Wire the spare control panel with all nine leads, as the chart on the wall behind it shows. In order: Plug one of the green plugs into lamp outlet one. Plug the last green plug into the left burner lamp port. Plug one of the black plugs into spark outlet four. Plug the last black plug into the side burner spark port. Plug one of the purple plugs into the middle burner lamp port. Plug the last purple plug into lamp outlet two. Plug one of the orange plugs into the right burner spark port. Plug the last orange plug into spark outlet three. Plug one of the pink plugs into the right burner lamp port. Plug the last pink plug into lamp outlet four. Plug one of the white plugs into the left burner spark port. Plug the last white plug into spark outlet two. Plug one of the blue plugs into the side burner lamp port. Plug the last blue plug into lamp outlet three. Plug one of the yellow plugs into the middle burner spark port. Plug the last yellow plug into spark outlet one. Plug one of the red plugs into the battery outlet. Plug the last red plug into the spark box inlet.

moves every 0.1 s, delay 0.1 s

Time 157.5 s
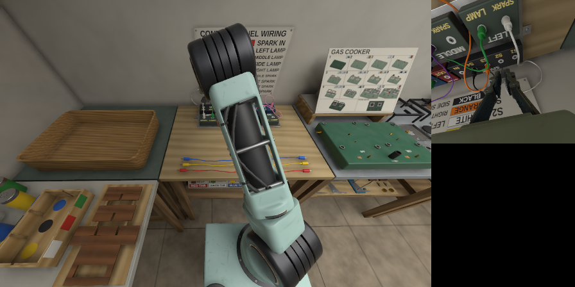C549 R492619434501582557400499502012e499525314

hold
hold
R500500500
hold
hold
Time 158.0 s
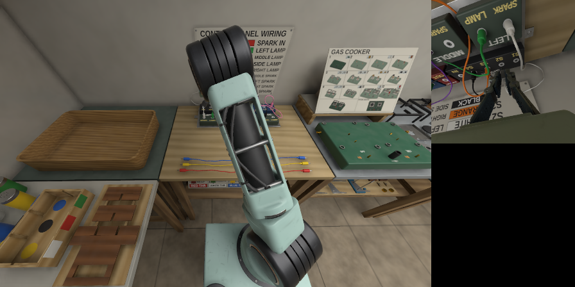C549 R492620434501582557400500502012e499525314

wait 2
R500504499501500500500
R500507499
R500507500
R500506500
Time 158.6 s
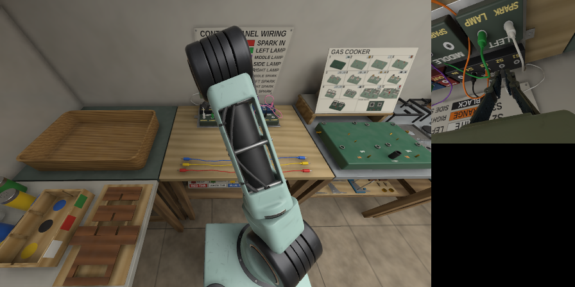C549 R492622433501581558400500502012e499526315

R500506500
R500505500
hold
hold
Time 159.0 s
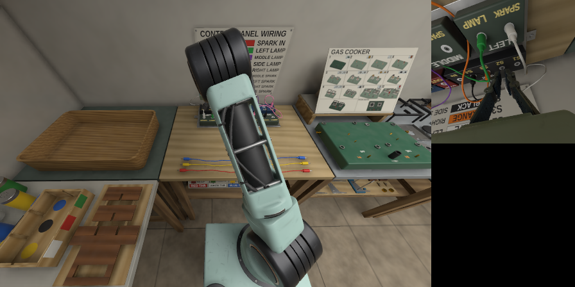C549 R492624434501581559400500502012e499526315

hold
R500508500
R500512500499500499500
R500516499498500499500
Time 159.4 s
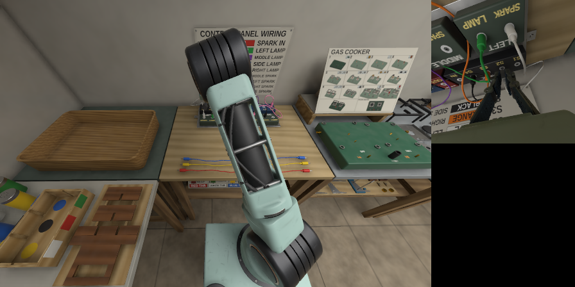C549 R491625434501581559400500502012e498527316

R501516498497500500500
R501516498
R500512499
R500505499498500499500
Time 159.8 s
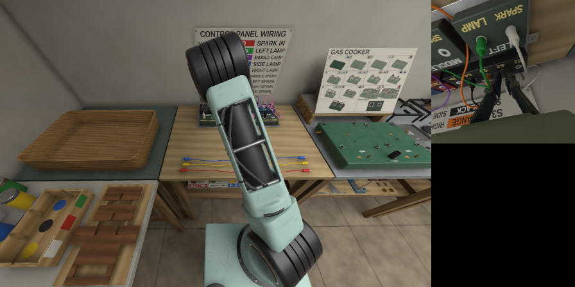C549 R491627434500581559400499502012e498527317

R500499499499500499500
R500498499
hold
R500500499
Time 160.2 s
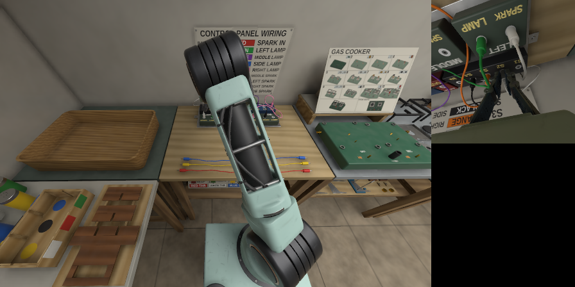C549 R492626434501581558400500502012e498527316

R500501499
hold
hold
R500502499500500500510
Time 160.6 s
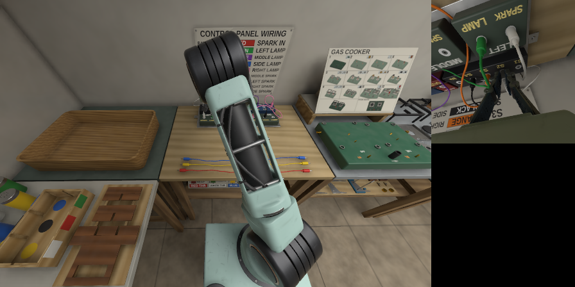C549 R492627434501581559400500502012e498527316

R500502499500500500509
hold
hold
R501494503
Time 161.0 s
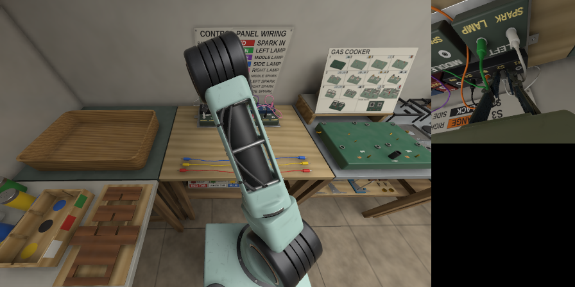C549 R491627433501581559400500502021e498527316

R501486507
R500476503499501501500
R500469491496503504500
R499466482494506507500
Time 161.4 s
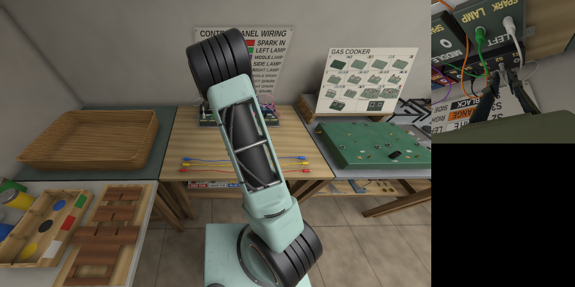C549 R492618433500583556400498504021e500524313

R500469481492509509500
R499473481489511510500
R500474480488511511500
R499477477489511512500
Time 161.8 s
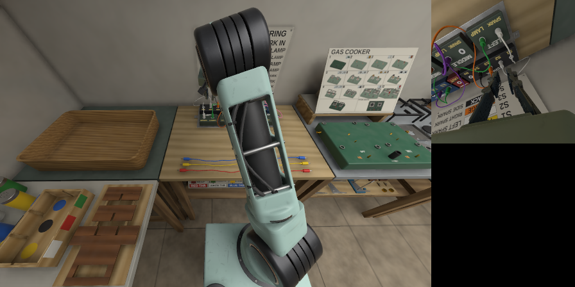C549 R491605425495589545403485520021e504519309

R497482473489511512500
R496490470489511512500
R496498468489511511500
R496501466488511511500
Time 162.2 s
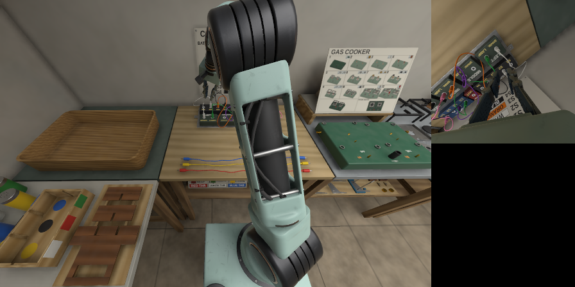C549 R490600412485593532412473539021e508514304

R495503467489511511500
R495505468489511511500
R495505467488511512500
R496505467489511512500
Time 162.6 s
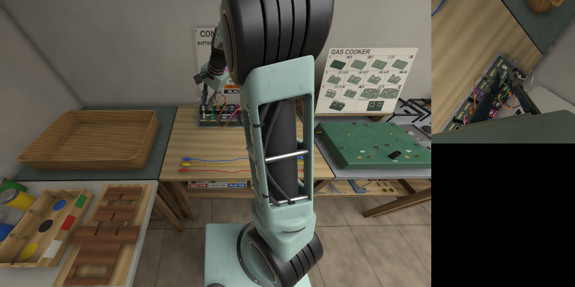C549 R487601397473594521426466558021e512510299

R496507468489510511500
R495508468489510511500
R495508468489511511500
R496508467489511511500
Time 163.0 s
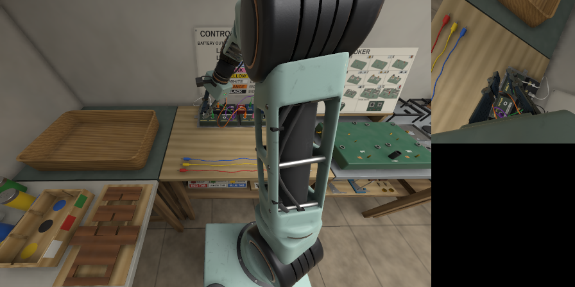C549 R485604383460591512443465574021e517507293

R496508468489510511500
R496509469488510512500
R496510469488511512500
R495510469489511511500
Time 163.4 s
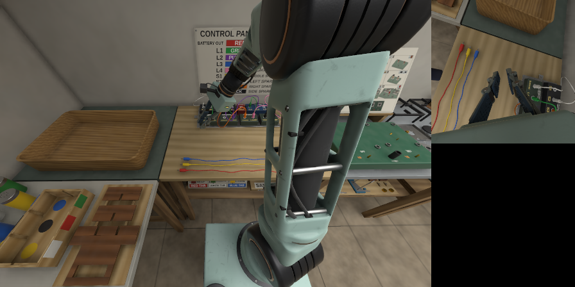C549 R483608369446584505462470588021e520505289

R495509468489510511500
R496510469489511511500
R496512470489511511500
R496516472489510511500e499501503
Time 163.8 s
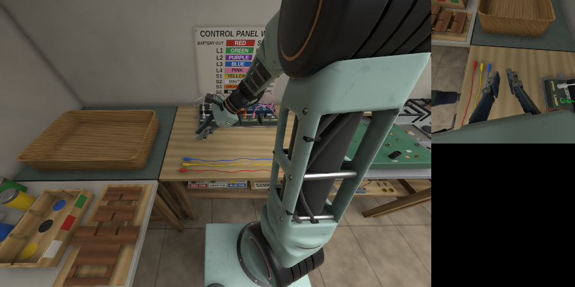C549 R481613356433574503482480596021e523504287

R497521475489511512500
R497524480489511511500
R498526486490510511500
R499526492492508509500
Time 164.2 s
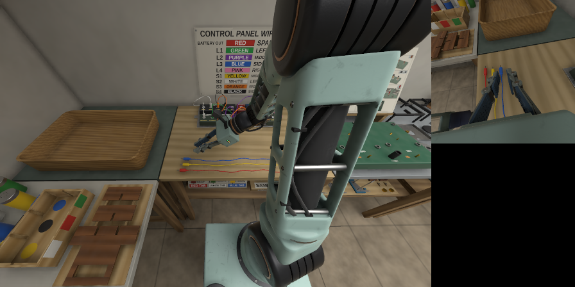C549 R479623347422562505501493600021e522507295

R500523496494506506500
R500516498496503503500
R499508499
R500503500
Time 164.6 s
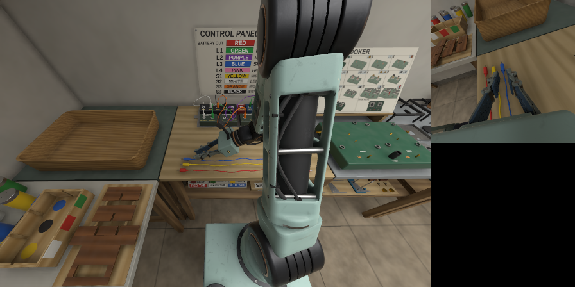C549 R479630346418557506507500600021e522512304

hold
hold
hold
R492501500
R483503501
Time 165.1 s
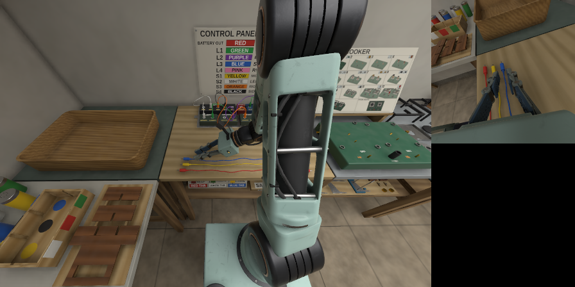C549 R478630346418557506507500600021e521512304

R475506502500499500500
R473508502
R482511501
R492512500
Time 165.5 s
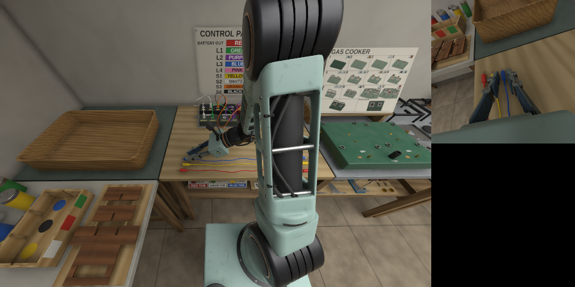C549 R468634347418558504505500600021e517514306

R498510501
R500507501
R501504500
hold
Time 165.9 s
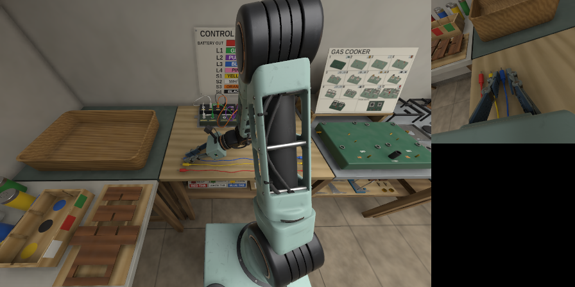C549 R468636347418557505506500600021e516516309

hold
R501502500500500499479
hold
hold
hold
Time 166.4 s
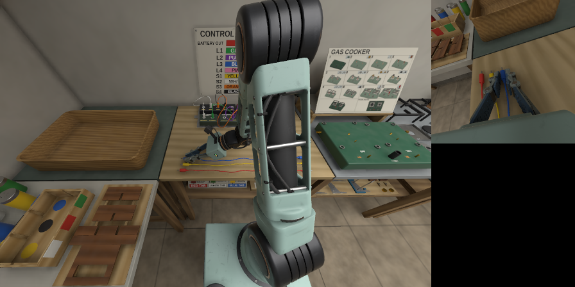C549 R468636347418557505506500600012e516516309

hold
hold
R501495501501499499500
R502484502502498497500
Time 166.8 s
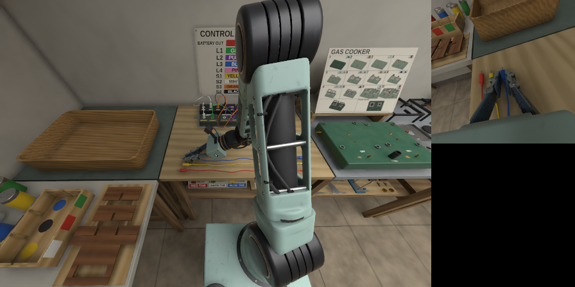C549 R468636347418557504505500600012e517515308

R508473504505495495500
R518469509508492492500
R528472515509489490500
R535479519510489489500
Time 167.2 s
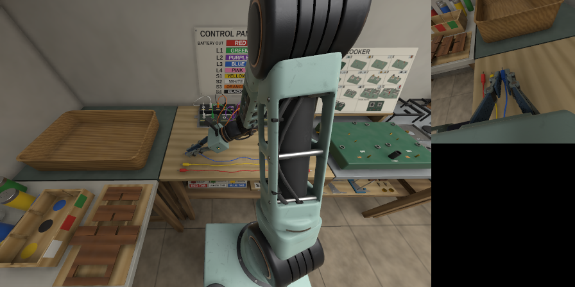C549 R473625350424565503496491599012e520508296

R538485521510489489500
R540487522510489489500
R540487523510489489500
R538487522510490489500
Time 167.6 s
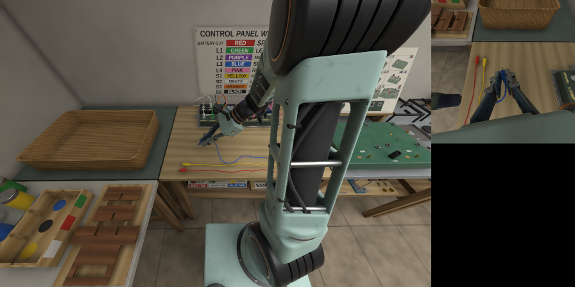C549 R490618359435576501477478595012e523506293

R539486522511489489500e501499497
R538487521511489489500e500500499
R538487521510489489500
R538487522510490489500
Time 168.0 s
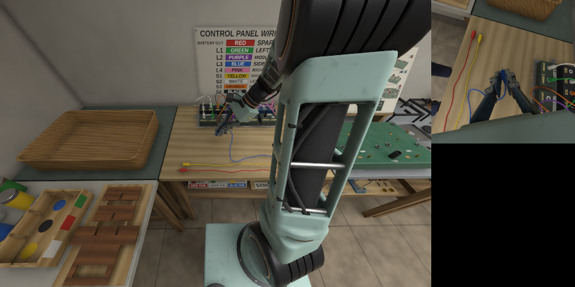C549 R507612368448585505457469585012e524506292

R539487522510490489500
R539487522511490489500
R538487521511490489500
R538486522510489489500
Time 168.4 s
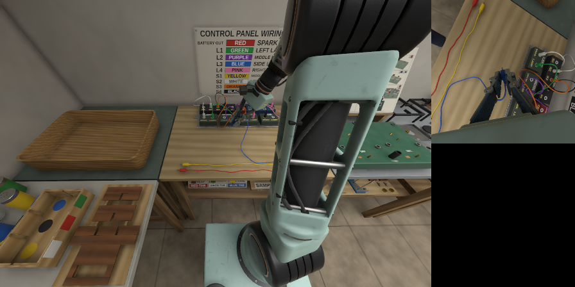C549 R524606377461591511440466572012e526506293

R539487522510489489500
R539488523511490489500
R539488522511490489500
R540489523511489489500
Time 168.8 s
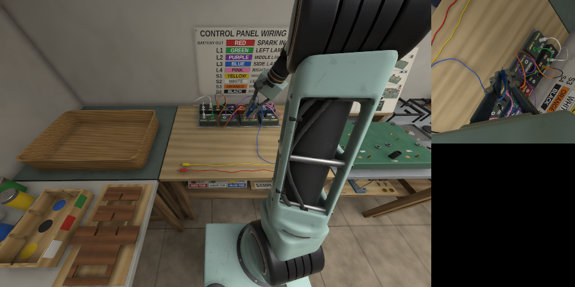C549 R541601387474594520424467555012e528507295

R540492523510489489500
R540493522511490489500
R540494522511490489500
R540496523511490489500
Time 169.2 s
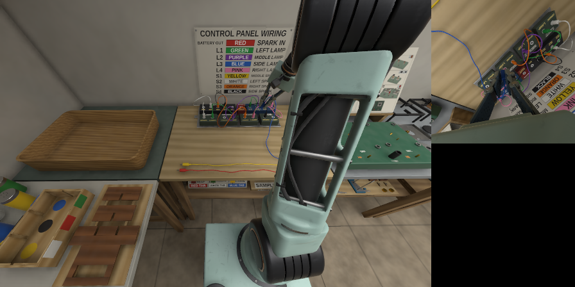C549 R559597396485594531411473537012e532509299

R540502524511490488500
R539508523511490488500
R532519518511490489500e508505510
R521532512511490489500
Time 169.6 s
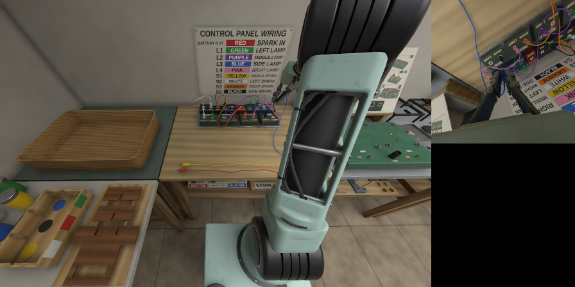C549 R577599406495590544403485519012e536511304

R510539507510490490500
R504539502509491491500
R501532500507494493500
R499523499504497496500
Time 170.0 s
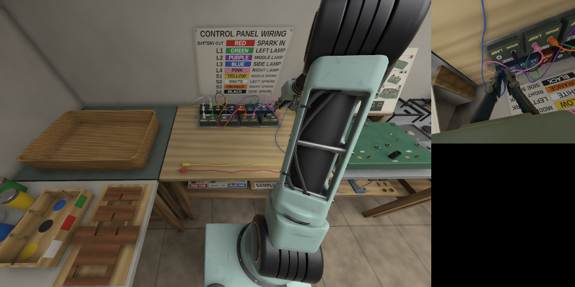C549 R581615409500583556400498503012e541513305

R498514499
R499507499
hold
hold
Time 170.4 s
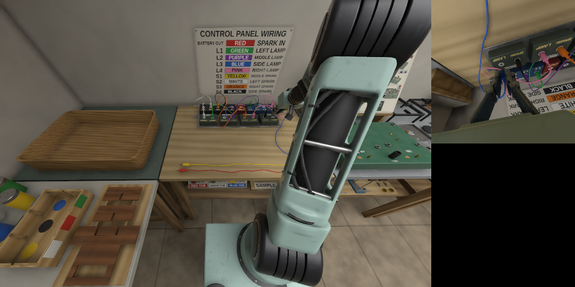C549 R581620408501582557400500502012e543513306

hold
R500503500
R500507499501500500500
R500508499
R500506499
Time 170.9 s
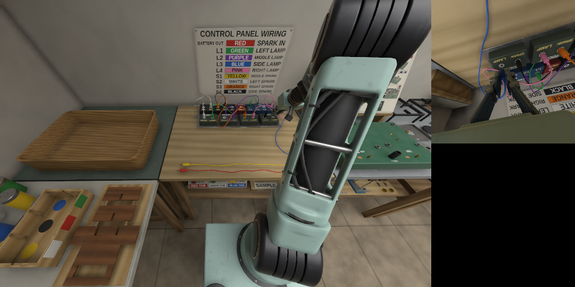C549 R581622408501581558400500502012e544514306

R500506500
R500506500
hold
hold
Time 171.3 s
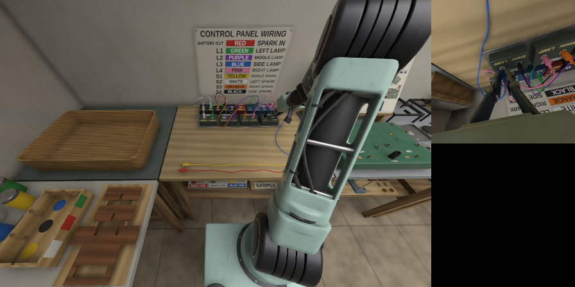C549 R581624408501581559400500502012e545514306

hold
R500507500
R500512500498500500500
R500515499497500500500
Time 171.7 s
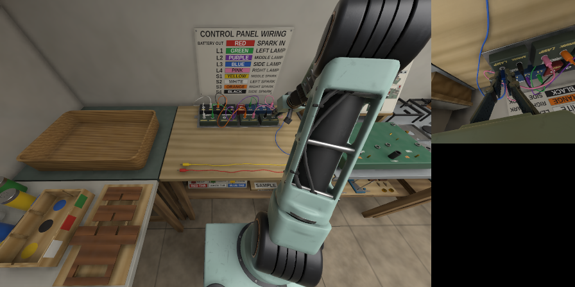C549 R581625409501581559400500502012e546515307

R500516499
R500516499497500500500
R500511498
R500505499498500500500
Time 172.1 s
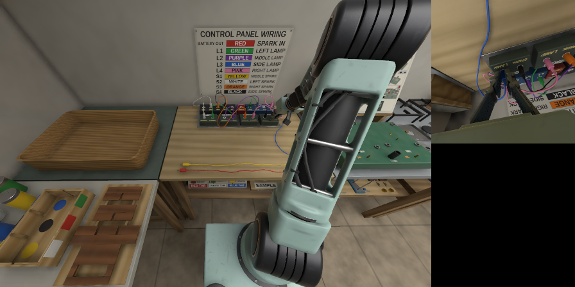C549 R581626409501581558400500502012e546515308

R500499499500500500500
R500498499
hold
R500500500
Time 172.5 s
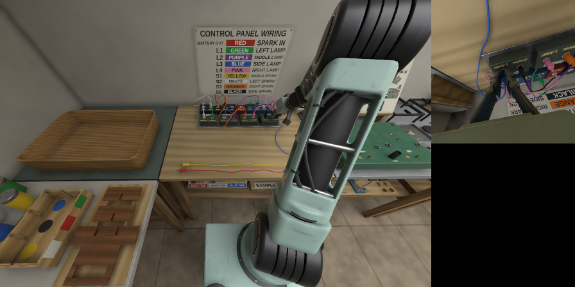C549 R581626408501581558400500502012e546515307

R500501500
hold
hold
R500501499500500500510
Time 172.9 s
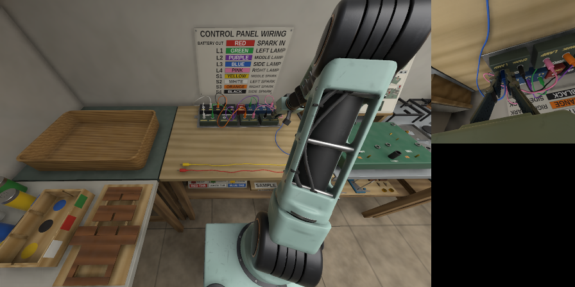C549 R581626409501581558400500502012e546515307

R500501499500500500509
hold
R499500501
R499495503
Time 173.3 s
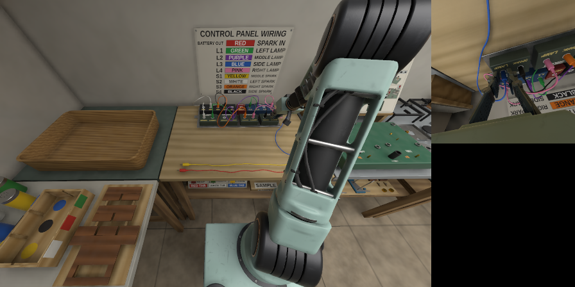C549 R581627408501581558400500502021e546515307

R500487507
R501478503499499499500
R500471492496496497500
R500470484494494494500
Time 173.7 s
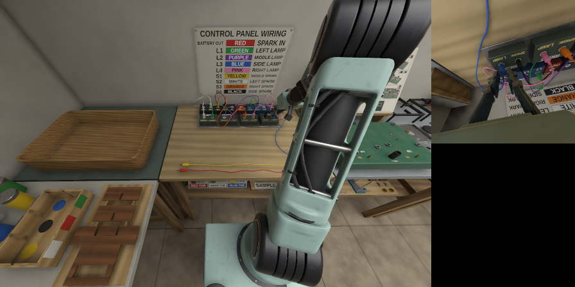C549 R581618408501583556400502499021e542513305

R499474484491491491500
R500478486489490489500
R501479486489489489500
R501479485489489489500
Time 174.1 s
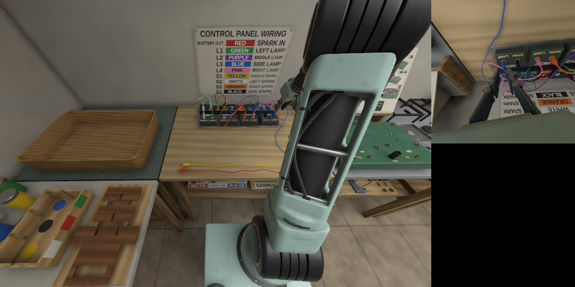C549 R581607402506589545403515483021e535510301

R501480484488489489500
R500484482488489488500
R501488479489489488500
R501495476489490489500
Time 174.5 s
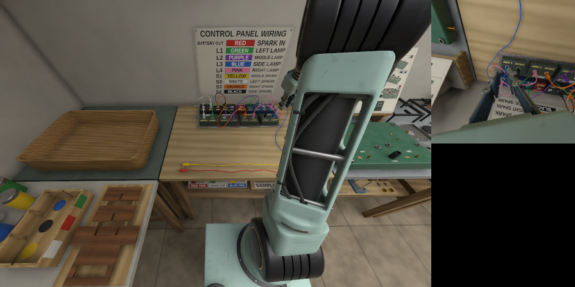C549 R581600394516594531411527464021e531508297

R501501474488490489500e489498494
R501505475489489489500
R501506475489489489500
R502507475488489489500
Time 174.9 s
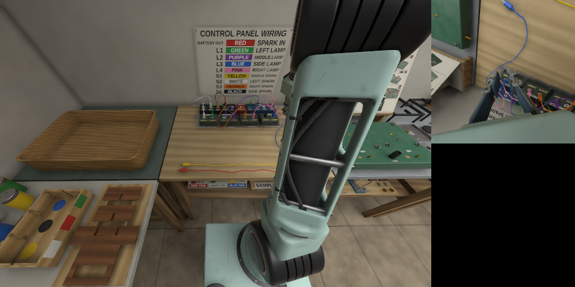C549 R582601382527594519423533446021e528506294

R501508476488489489500
R501509476489490489500
R502509475489490489500
R502509476489490489500
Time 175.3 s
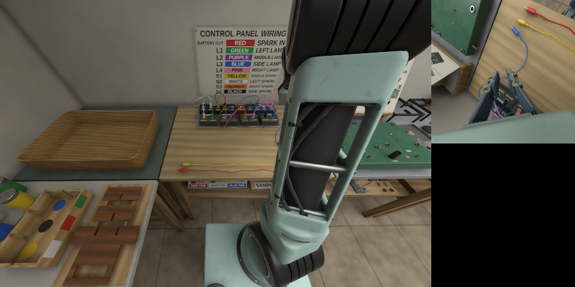C549 R582605372540591509439534428021e525505291

R501509476489489489500
R501510476489489489500
R502510476489490489500
R502510477489490489500
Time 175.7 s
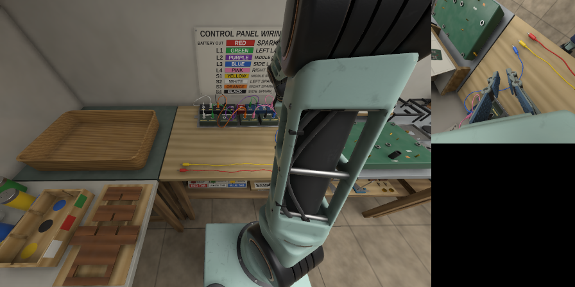C549 R583609361554584502457530415021e522504288

R501512477489489489500
R501514479488489489500
R501516481489490489500
R501518483489490489500
